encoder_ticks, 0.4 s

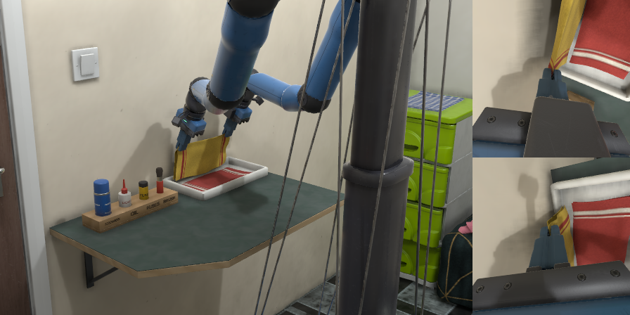R joints 13 20 76 6 -72 -104, 645 -322 939, 43 1 -90, -90 -1 -43, 3. L joints -34 37 48 -16 -65 -51, 645 -99 941, 43 0 -90, -90 -1 -43, 3. Torso joints 805. Base. Camera -780 1238 1547, 63 -71 -31, -75 -66 0
2196,2281,2915,2119,1228,864,3,1661,2474,2598,1870,1307,1464,3,805,0,0,2048

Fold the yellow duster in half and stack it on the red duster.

2193,2280,2916,2114,1231,867,4,1661,2476,2591,1868,1313,1465,2,805,0,0,2048
